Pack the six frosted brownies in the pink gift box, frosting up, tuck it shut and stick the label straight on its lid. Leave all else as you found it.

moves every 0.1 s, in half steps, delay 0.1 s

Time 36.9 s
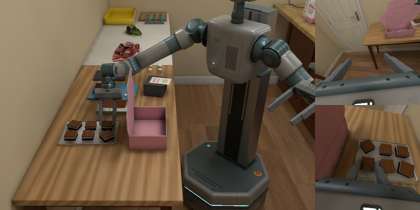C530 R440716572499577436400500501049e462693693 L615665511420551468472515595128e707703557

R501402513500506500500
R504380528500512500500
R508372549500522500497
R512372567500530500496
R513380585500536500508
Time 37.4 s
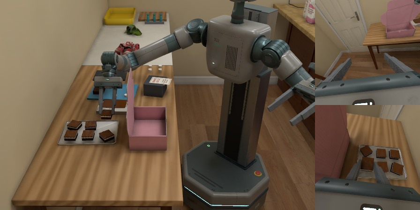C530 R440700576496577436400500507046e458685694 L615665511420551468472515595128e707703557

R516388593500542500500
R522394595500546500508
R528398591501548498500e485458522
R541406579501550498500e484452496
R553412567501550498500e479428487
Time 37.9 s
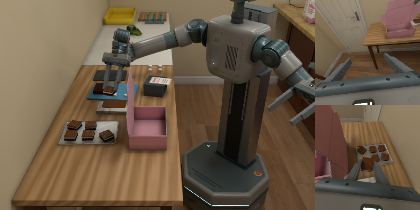C530 R444677593477576440406499535044e454676702 L615665511420550468472515595128e707703557

R568418549500550500500e475398477
R583424536500550500500e475372460
R596430519501550498500e481354436
R605438508501550498500e489346411
R611446493501548498500e503340391
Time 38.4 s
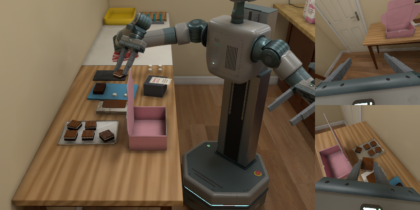C530 R457661602458576451424500565044e450656697 L615665511420551468472515595128e707703557

R614454486501548498500e521322384
R611462472501548498500e539316378
R606472461500550500500e560318369
R595494441500550500500e577342363
R581514423500550500500e591364360
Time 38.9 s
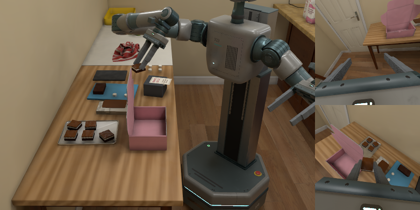C530 R479652598445577467449500586044e454621673 L615665511420551468472515595128e707703557

R560538406500546500500e594394370
R537556394498540499500e595414383
R514570391498532499500e591434399
R495578390496526498500e586450410
R484584392496522498500e581472412
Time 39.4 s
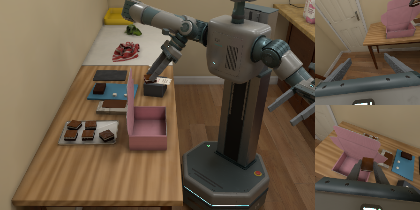C530 R491660579437576487479499598044e473599647 L615665511420551468472515595128e707703557

R477586391496520498500e567512410
R475588393496518498500
R476592395498516499500
R475594401498514499500
R477594409497512501500
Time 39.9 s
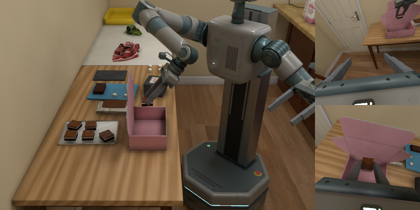C530 R487677558436577497494499600044e487601629 L615665511420551468472515595128e707703556

R480588433497508501500
R484578461
R489556485498500499500
hold
hold
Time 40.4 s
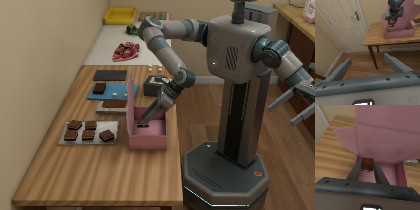C530 R483694545435576500501500600044e492615618 L615665511420551468472515595128e707703556

hold
hold
hold
R490518503
R480540501
R474566500
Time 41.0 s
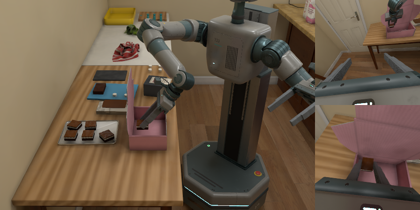C530 R483696544436577500500500600044e492617618 L615665511420550468472515595128e707703556

R472580499
R480582501
R488576502
R495560502
R498548504
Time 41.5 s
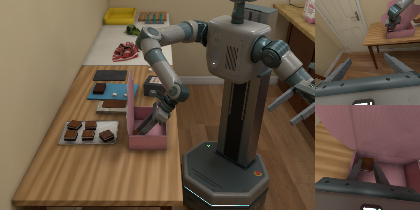C530 R478710544436577500500500600044e490627617 L615665511420551468472515595128e707703556

R499528502
hold
hold
R498500504500500500512
hold
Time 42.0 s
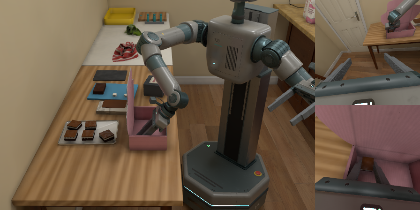C530 R478717544436577500500500600044e490631616 L615665511420550468472515595128e707703556

hold
R501498503
hold
hold
R504470502e507476499
R506440502e506460500
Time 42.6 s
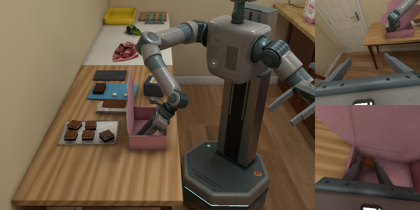C530 R478717544436577500500500600056e490631616 L615665511420551468472515595128e707703556

R510400502e506436507
R515378506e504428512
R513364512500496500500e500416522
R513358521500492500500e495408533
R511360531502484501500
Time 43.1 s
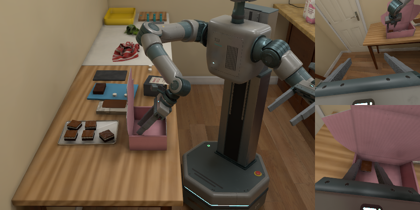C530 R480700544436576500500500600056e490619618 L615665511420550468472515595128e707703557

R509360542502478501500
R508364551502472501500
R505366558502468501500
R504370564502466501500
R501374567502462501500
